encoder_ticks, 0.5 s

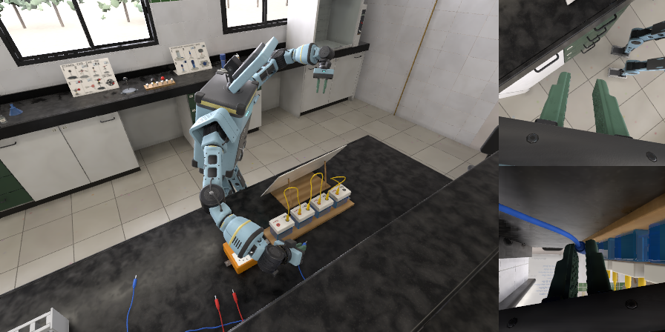R joints 42 71 -35 53 140 -74 69, 463 -576 60, 51 68 -53, -86 47 -22, 10. L joints 142 52 -115 80 139 -89 -65, 482 292 364, -3 -49 -87, -100 5 0, 26. Torso joints 497. Base. Camera 416 -1178 956, -20 75 -63, 97 23 -3
2521,2860,1652,2650,3639,1204,2839,10,3665,2638,739,2961,3632,1035,1305,26,497,0,0,2048

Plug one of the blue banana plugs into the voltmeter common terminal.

2243,2970,1809,2767,3867,1307,2453,1,3665,2637,739,2960,3632,1035,1305,26,497,0,0,2048
